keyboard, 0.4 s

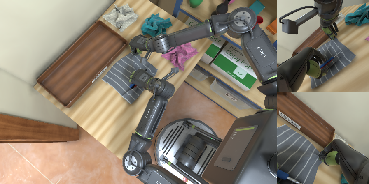R -6 894 442, -9 100 0, -80 -7 59, 0, tips 15 42 125, 22 49 125, 5 48 126, -13 47 122, -28 49 109. L 22 878 287, -8 99 6, 72 10 -68, 24, tips 15 -27 124, 21 -66 125, 4 -66 125, -13 -67 121, -28 -69 109. Base. Camera 933, 1 97 25, 100 -1 0

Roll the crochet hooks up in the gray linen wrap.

L> f14 i3 q3 j4
